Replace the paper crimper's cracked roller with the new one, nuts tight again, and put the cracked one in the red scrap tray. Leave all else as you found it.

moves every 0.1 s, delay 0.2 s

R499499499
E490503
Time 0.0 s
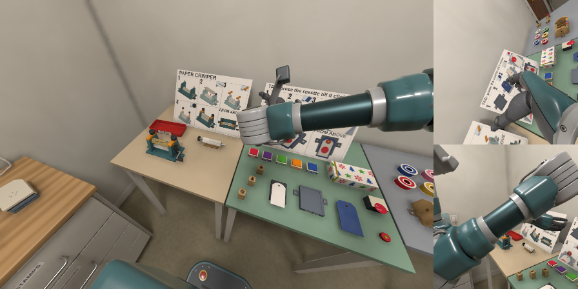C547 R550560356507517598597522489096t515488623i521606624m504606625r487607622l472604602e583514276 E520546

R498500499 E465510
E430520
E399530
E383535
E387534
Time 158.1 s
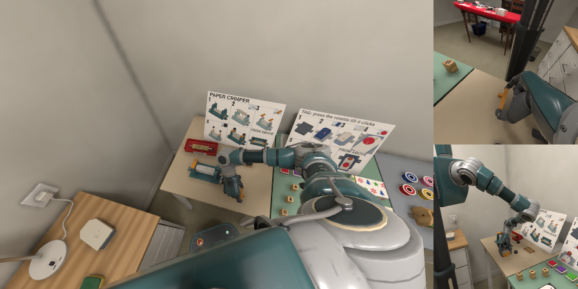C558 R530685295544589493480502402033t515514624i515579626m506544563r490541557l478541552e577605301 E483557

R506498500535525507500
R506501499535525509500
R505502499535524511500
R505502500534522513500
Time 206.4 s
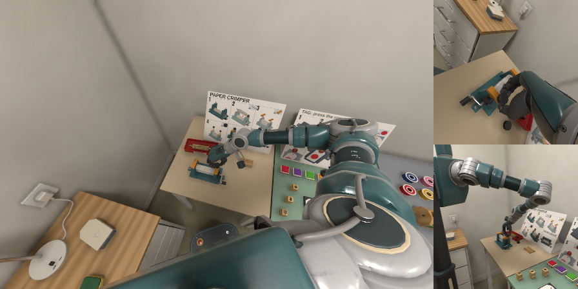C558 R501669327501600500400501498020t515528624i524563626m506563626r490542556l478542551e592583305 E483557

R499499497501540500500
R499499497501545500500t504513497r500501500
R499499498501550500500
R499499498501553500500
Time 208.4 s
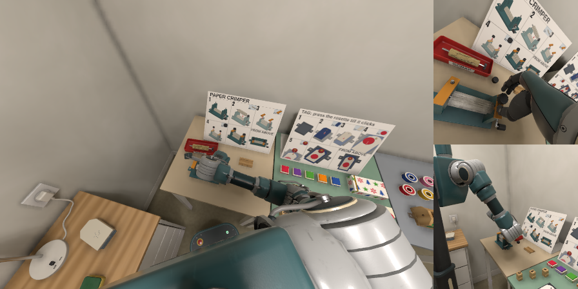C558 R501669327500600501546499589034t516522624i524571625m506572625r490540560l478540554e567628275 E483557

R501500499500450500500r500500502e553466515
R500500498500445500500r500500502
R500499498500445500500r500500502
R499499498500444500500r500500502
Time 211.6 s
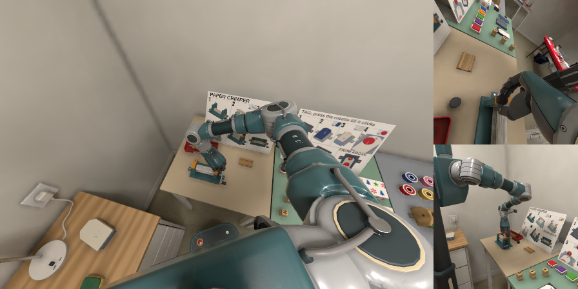C558 R501669327500600500577500436024t515524625i524563625m506563626r490540566l479539559e549585324 E483557

R500499499500554500500t501511498i499495499
R500499499500554501500t502511497i499494498m499492497r500500497l501500497
R500499499501554501500t502513497i499494498r500500497e541502485
R500500499501554501500m499492497r500500497l501501498
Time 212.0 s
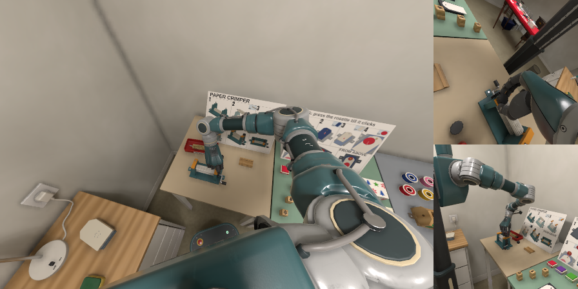C558 R501669327500600500529500404022t514527624i524563625m507563626r490540564l479540557e559587321 E483557

R500499499500554500500r500500497l500500498
R500499499500554500500r500500497l500500498e543497478
R501500499501554501500t503513497r500501498l500500498
R501500498501554501500
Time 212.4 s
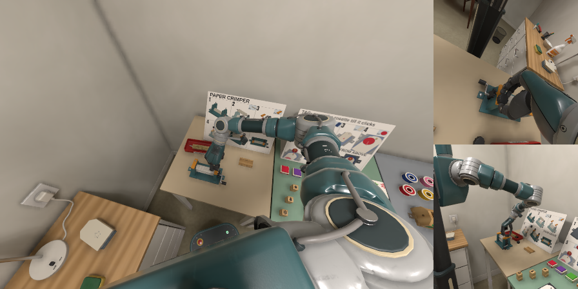C558 R500669327500600500448500415021t514527624i524563625m506563625r491540560l479540554e575588314 E483557

R501499498501552501500e532489481
R501500498501546500500t502512497i499493498r499501499l500501499
R500499497501539500500e519500483
R499500497500536501500e517516475
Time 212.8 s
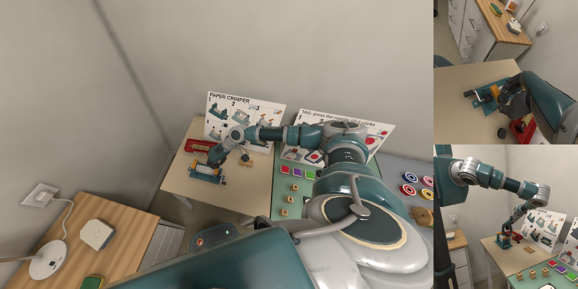C558 R500669327501600500404501473020t515528624i524564625m506563626r491541558l479540552e589585306 E483557

R499500497500537501500r500501499l500501499e515529466
R500499497501538500500
R499499497501541499500
R499500497501546500500
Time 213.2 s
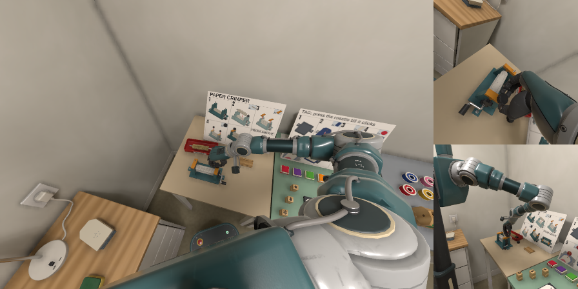C558 R500669327500600499403500525020t515528624i524563625m506563626r490542557l478541551e595590297 E483557

R499499497501551500500
R499499498501554500500
R499499498501555499500
R499499498501555499500
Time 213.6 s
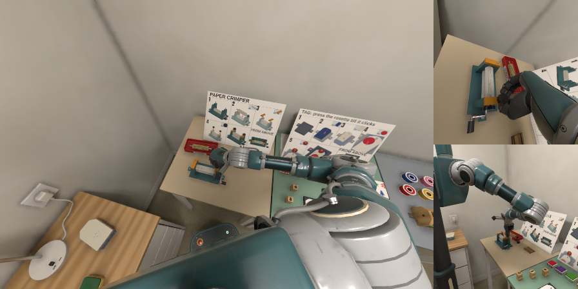C558 R501669327500600499430500571020t514528624i524564625m506563626r490542556l478542551e594604285 E483557

R499499498501554499500
R499499498501553499500e446537484
R499499498501544499500t501507499i499496499m500495498r500501500
R499498498501526499500t500501500i500499500m500499500r500501500
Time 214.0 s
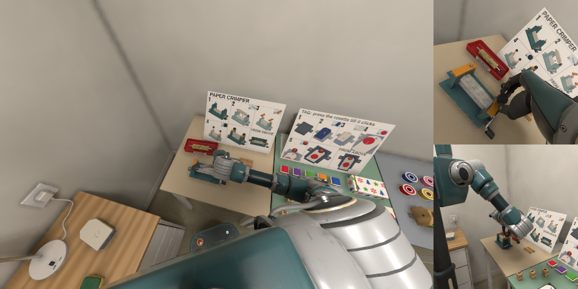C558 R501669328499600500506500600020t515528624i524564625m506563626r490542556l478542551e579622275 E483557

R499498498500510499500t500499500i500501500m500501500r500499500
R499499498t500499500i500502500m500502500r500499500
Rt500498500i500502500
Rt500497500i500502500m500502500
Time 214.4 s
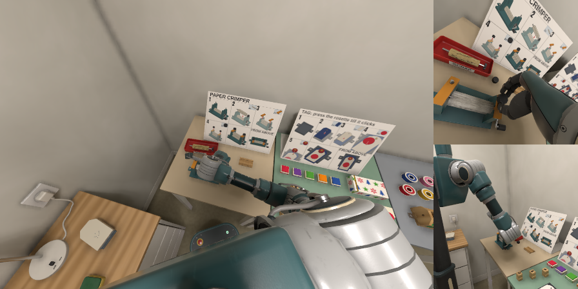C558 R501669327499600500546500589023t514527624i525565626m506564626r490542556l478542551e567629272 E483557

Rt501496500i499506500m500507500r500499502l500499501
Ri499505500m500506500r500499506l501498505
Rm501503499r500499505l500499504
R500499499501498500500l500499503
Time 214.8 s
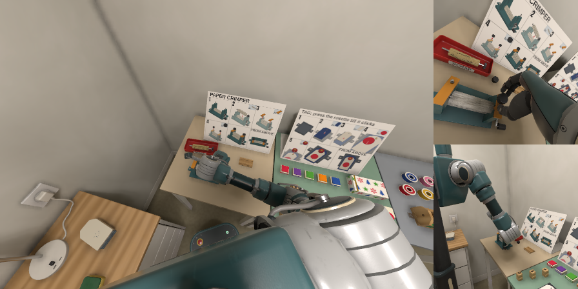C558 R501669327500600500546500589030t514524624i524569626m506568626r490541557l478542551e566629272 E483557

R499499499500480500500r500500502l500500502
R499500499500459500500i500499500r500500502e545474512
R501500499500446499500r500500502l500500502
R501499499500443500500r500500502
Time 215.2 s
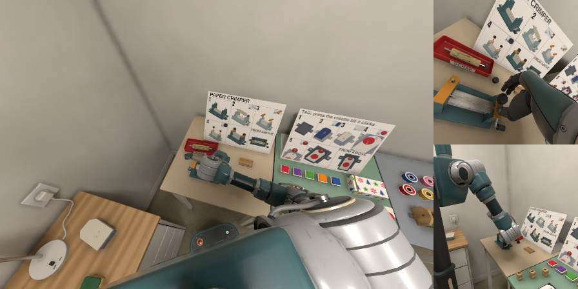C558 R501669327500600500544500590034t515522624i524572626m506571625r490540562l478540555e569628273 E483557

R499499498500443500500r500500502l500500502
R499499498500443501500r500500502e539450526
R499500498499446501500
R500499499499450501500l501499501
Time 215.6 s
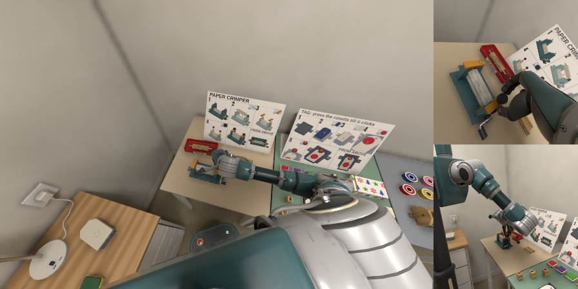C558 R500669328501600500464500593034t515522624i524571626m507571625r490540565l478540558e588613280 E483557

R500498499499454501500
R500498500500458501500
R500499500500462501500e495469530
R500499500500463501500
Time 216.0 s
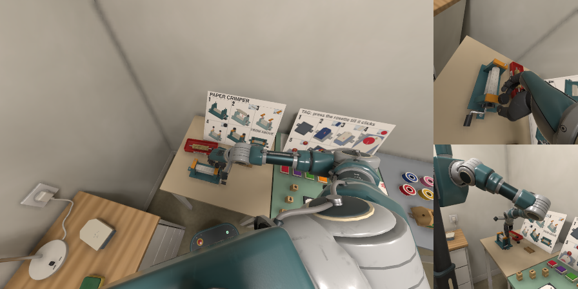C558 R500669327501600500412501547034t515522624i524571626m507571625r490540566l479539559e596596291 E483557

R500499500500463500500
R499499499500462500500
R498499498499459500500
R498499499499452500500
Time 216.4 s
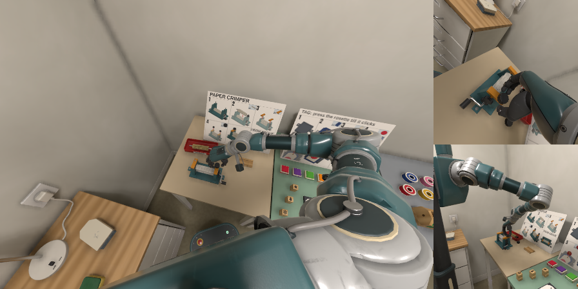C558 R501669327501600501400501497034t515522624i524571626m507571625r490540566l479539560e593587302 E483557

R498499499499446500500
R499499499500443500500
R499499499500443500500e455503524
R500500499500443499500
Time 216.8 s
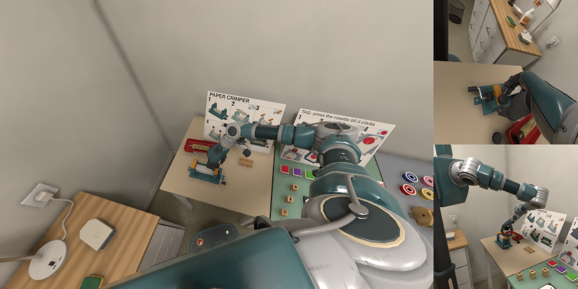C558 R500669327500600500422500438034t515522624i524571626m507571625r490540566l479539560e583589309 E483557

R500500499500443498500
R500500499501442498500e455496519
R499499499501442499500e458490518
R500499500501443499500
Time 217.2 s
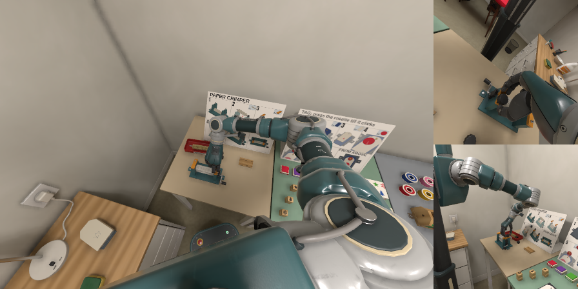C558 R501669327499600500489500401034t515522624i524571626m507571625r490540566l479539560e566591317 E483557

R500500499501443498500t500505500i500494500m500495500e467490511
R500500499501443498500
R499499500501453499500t500505500i500494500m500495500
R500499499500475499500t500499500i500494500m500495500
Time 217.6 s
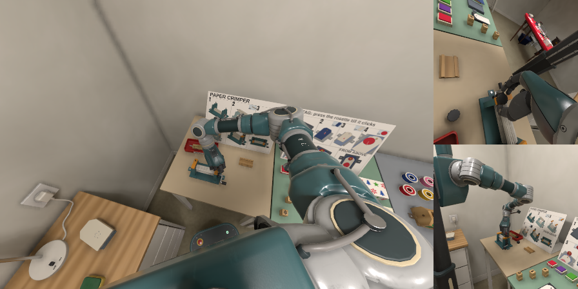C558 R501669327499600500563500422031t515523624i524569626m507570625r490540566l479539560e552587323 E483557

R500500499500495499500i500498499m500495500
R500500499501504500500m500495500
R499500500501515500500t500504499i499496499m500500499
R499500499501533500500t500509498i499494499m500497498r500500499l500500499
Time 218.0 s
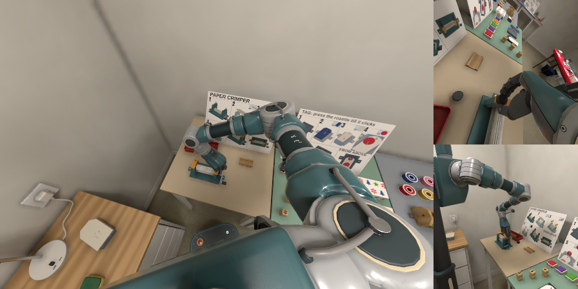C558 R501669327500600500589500454024t515524625i524564626m507563625r490540566l479539560e547585324 E483557

R499500499500548500500t501512498i499492499m499495498r500500497l500500497e517507495
R499500499500553501500i499493498m499494498l501500497
R499500499500554501500i499493498r500500497
R500500499500554501500t502511497i499492497m500493497r500500497l501501497e534505489
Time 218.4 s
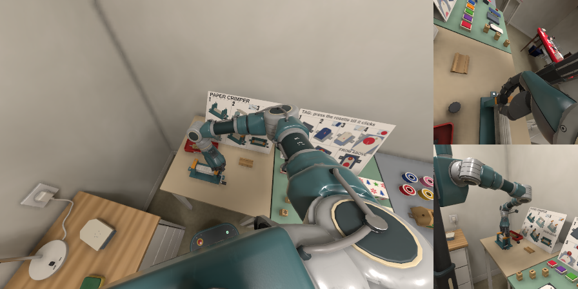C558 R501669327500600500564500423021t515526624i524562626m507563625r490540565l479539558e551587323 E483557

R499500499500555500500t502513496
R499500499500554500500m500493497r500500497l500500498
R500500499501554501500t503513497i498492498r499500497l500500498
R500500499501554501500l500500498e545498478
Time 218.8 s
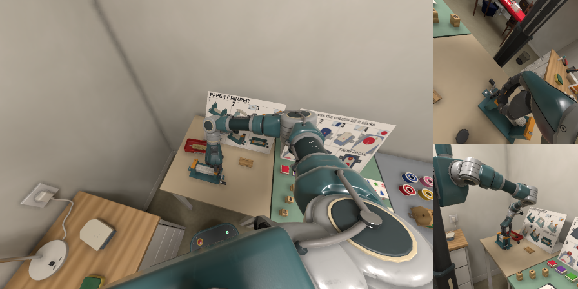C558 R500669327500600500494500400021t514527624i525562625m506563625r491540561l480540555e564589319 E483557

R500500499501555501500
R501500499500555500500i498491497r500501498l500501499
R501500499501552500500e535491479
R501500499501546500500
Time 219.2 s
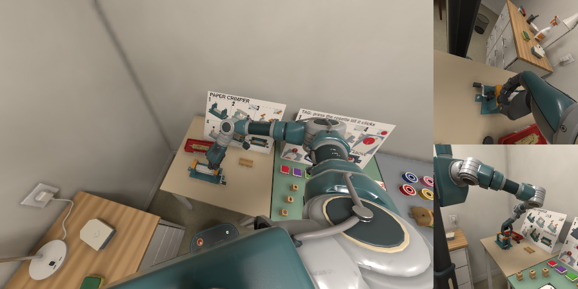C558 R500669327500600500427500431021t515527624i524562626m506563625r490540558l479540552e581589311 E483557

R501500499501541501500r500502499l500501499
R501500498501538501500e518506479
R500500497501538500500e516520471
R500500497501538500500e512530465
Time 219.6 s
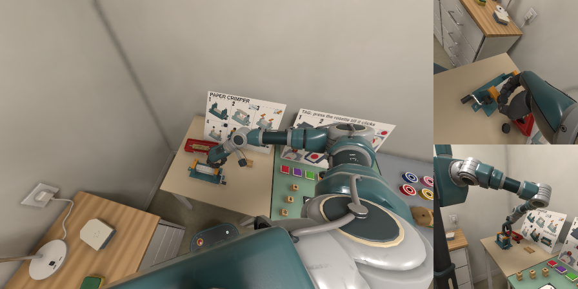C558 R500669327500600500400500491020t515528624i524563626m506563625r490541557l478541551e592586304 E483557

R500500497501541500500
R500500498501543499500
R500500498501547499500
R500500498501551499500
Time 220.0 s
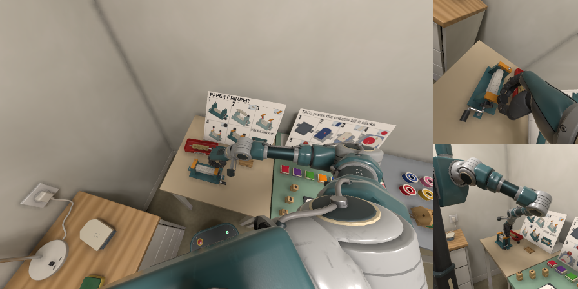C558 R500669327500600499410500543020t514528624i524563626m506564625r490542556l478542551e597595291 E483557

R500500498501552499500
R500500498501548499500t504512497i498490497
R500500498501545499500
R500499498501543499500
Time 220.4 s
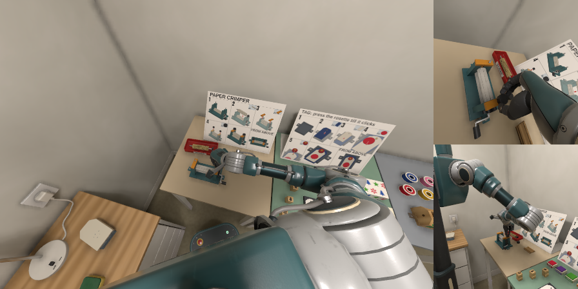C558 R501669328499600499457500590020t514528624i524562626m506564625r490542556l478542551e591611279 E483557

R500499497501535498500e465525489
R500499497501520498500t507512497
R500499498500508498500
hold
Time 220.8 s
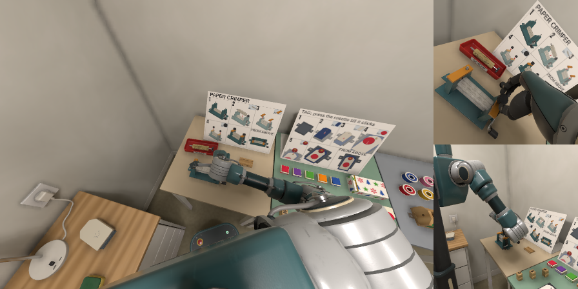C558 R501669328498600500508500600020t513528624i524562626m507564625r490542556l478542551e577625272 E483557

hold
hold
hold
hold
